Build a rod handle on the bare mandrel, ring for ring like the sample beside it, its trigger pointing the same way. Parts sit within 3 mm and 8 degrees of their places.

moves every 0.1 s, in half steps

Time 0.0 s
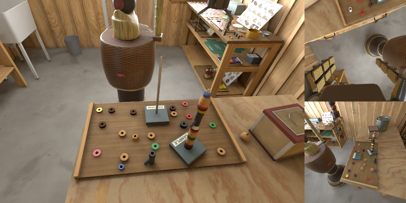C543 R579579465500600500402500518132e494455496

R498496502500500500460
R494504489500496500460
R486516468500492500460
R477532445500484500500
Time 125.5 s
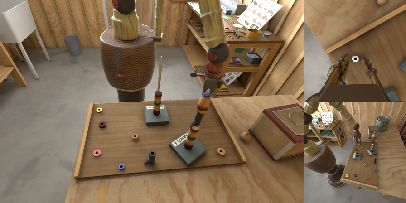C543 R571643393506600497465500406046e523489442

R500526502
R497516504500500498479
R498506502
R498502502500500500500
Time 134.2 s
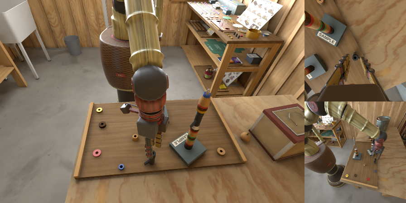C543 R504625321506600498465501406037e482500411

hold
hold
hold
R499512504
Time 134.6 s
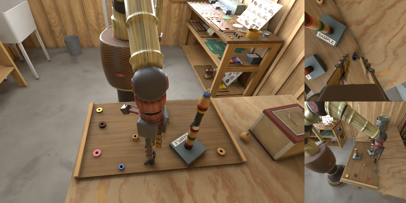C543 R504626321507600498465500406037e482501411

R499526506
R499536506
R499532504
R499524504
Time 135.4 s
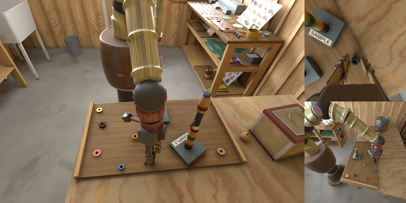C543 R504636321506600497465500406037e482506409

hold
hold
R499496504
hold
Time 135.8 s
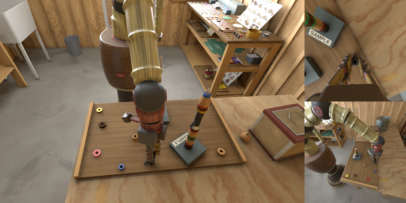C543 R504636321506600497465500406021e482506409

hold
R498496502500500500493
R498496502500500500504
hold
R499492504
R499472508
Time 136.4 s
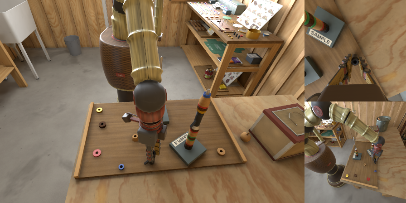C543 R504636322506600497465500406021e482506409

R502446516
R504418528
R503402540
R504396544502502500500
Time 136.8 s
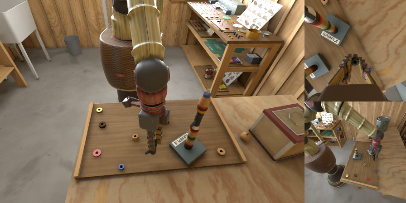C543 R505621327506600496465499406021e482493416

R506398546502506500500
R508400543502508500500
R508400543502508500500
R506400546502510500500
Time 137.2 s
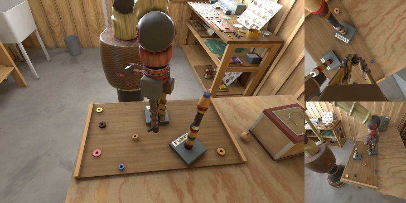C543 R506600336507600496460499408021e481478428

R504398548502512500500
R504398548502512500500
R504398548502514500500
R504400548502514500500
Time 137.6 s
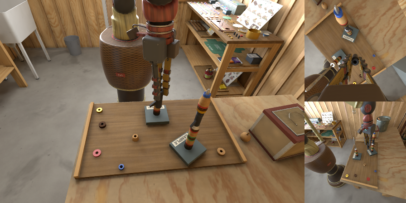C543 R507579346506600496452499412021e479466442

R504400548502512500500
R503402552502512500500
R503404556502512500500
R503412566502512500500
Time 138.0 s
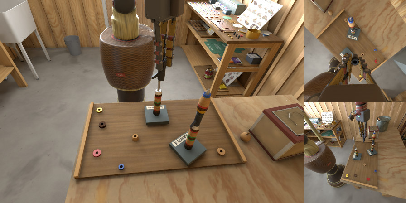C543 R509558357506600495444500417021e477456457

R502422576502510502500
R503440584502508502500
R503456586
R503472568502502500500
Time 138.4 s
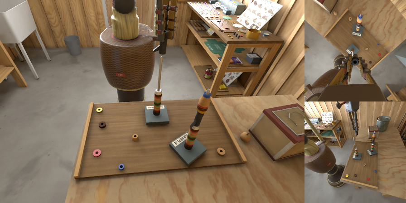C543 R510545374505600495439499421021e473449474

R502482546
R501492526
R500496514
hold
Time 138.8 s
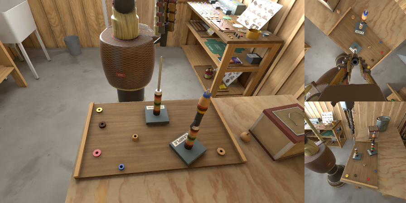C543 R510544380505600496439500421021e472448479

hold
hold
hold
R497518506
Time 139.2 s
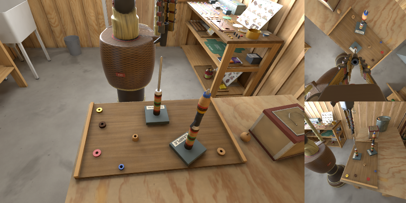C543 R510543380505600496439500421021e472447479

R493540511
R495544509
R497534504
R497526504
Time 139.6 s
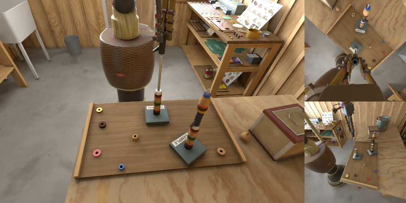C543 R510552381505600496439500421021e473448478

R499520504
R499518504
R498522502
R497534504
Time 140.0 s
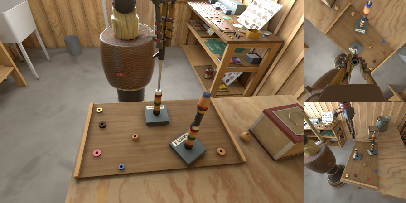C543 R510558381505600496439500421021e473449476

R497548504
R499570504
R499590504500500500500
R497600506
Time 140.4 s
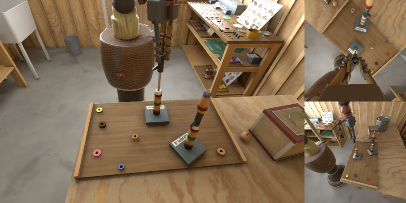C543 R510573381506600496439500421021e475451470

R497598506
R497580506
R497556506
R497536506
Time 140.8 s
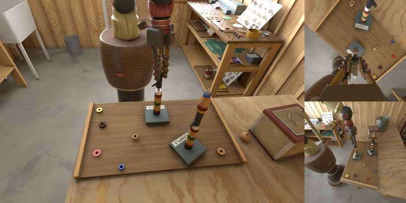C543 R510591381506600495439500421021e478456462

R497522506500500500512
hold
hold
Re506500481
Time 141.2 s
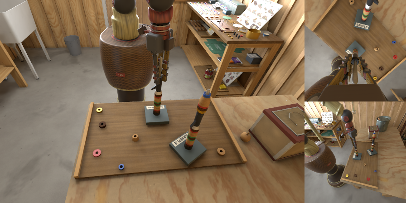C543 R510594381506600495439499421021e479457461

hold
R498498502
hold
hold
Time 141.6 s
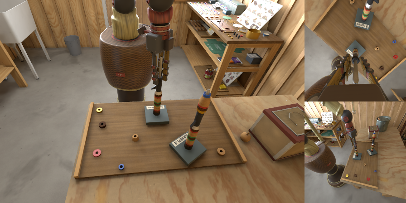C543 R509594382505600495439500421033e479457460

hold
hold
R500494502
R502494500500500500483
hold
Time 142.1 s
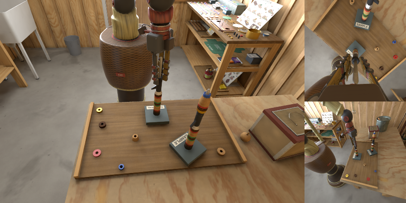C543 R510594381505600496439500421033e479457460

hold
hold
hold
hold
